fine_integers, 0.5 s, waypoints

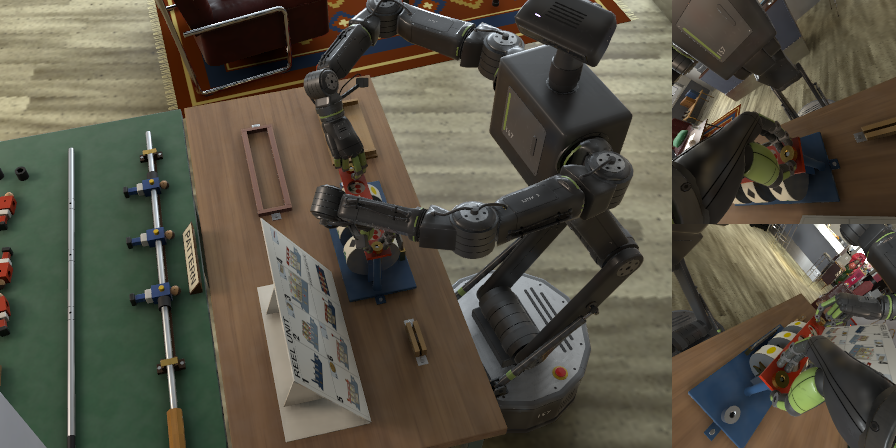R 447 -189 1025, 0 0 -100, -15 99 0, 36, tips 14 21 124, 24 72 125, 7 72 125, -10 40 66, -21 39 59. L 485 62 1026, 0 -2 -100, 99 14 0, 19, tips 16 -30 124, 24 -64 125, 6 -63 125, -10 -43 56, -22 -41 51. Base. Camera 884 1036 2392, -19 -60 -77, -94 35 -4
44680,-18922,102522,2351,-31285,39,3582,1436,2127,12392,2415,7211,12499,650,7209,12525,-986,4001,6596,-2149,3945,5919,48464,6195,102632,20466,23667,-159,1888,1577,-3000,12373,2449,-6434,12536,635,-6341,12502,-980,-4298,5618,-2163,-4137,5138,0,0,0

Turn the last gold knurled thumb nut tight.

44745,-18893,102599,7442,-30516,-96,741,1496,2793,12502,2326,6401,12616,653,6226,12545,-990,3993,6596,-2120,3942,5864,48489,6195,102652,20510,23609,-157,376,1204,-4829,11697,2245,-5301,12192,642,-5667,12255,-1003,-4248,5572,-2125,-4135,5138,-3,-6,-4
